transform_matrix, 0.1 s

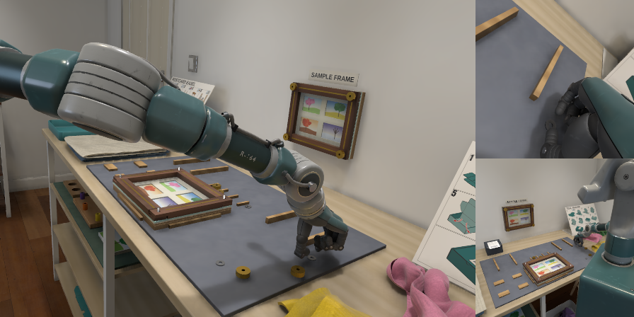R 422 -708 816, 1 1 -100, 90 -43 1, 11, tips 18 28 106, 17 66 107, 6 43 74, -10 40 66, -21 39 60. Base. Camera -231 -837 1188, 86 43 -27, 47 -88 10
matrix: 0.428 0.904 0.012 0.422 0.904 -0.428 0.007 -0.708 0.011 0.008 -1.000 0.816; gripper: 0.011; thumb: 0.018 0.028 0.106; index: 0.017 0.066 0.107; middle: 0.006 0.043 0.074; ring: -0.010 0.040 0.066; little: -0.021 0.039 0.060
base: 0.000 0.000 0.000

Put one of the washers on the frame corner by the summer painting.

matrix: 0.429 0.903 0.012 0.421 0.903 -0.429 0.007 -0.708 0.011 0.008 -1.000 0.811
